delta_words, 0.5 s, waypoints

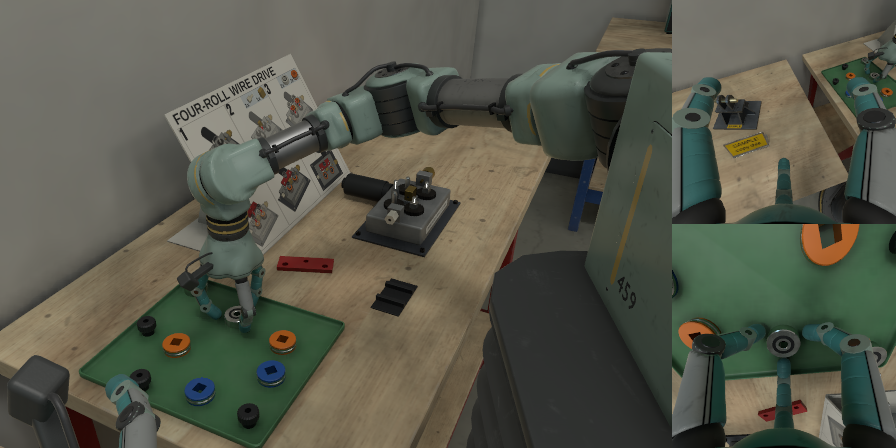R -155 602 736, 0 100 0, -47 -1 88, 49, tips 0 -33 147, 28 16 147, -28 16 147. L -175 319 208, -67 47 58, 46 -35 82, 142, tips 0 82 147, 71 -41 147, -71 -41 147. Base. Camera 624, 0 51 86, 100 0 0

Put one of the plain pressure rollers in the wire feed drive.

R right 0 tipaway 0 close 29t500521494i477486490m524487490 L right 0 B500500500
